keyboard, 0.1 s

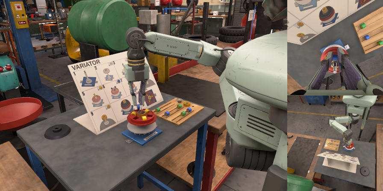R -33 371 781, 0 100 0, 96 0 29, 14. Camera 500, -1 41 91, 100 3 0

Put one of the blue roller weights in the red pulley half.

> f5 x14
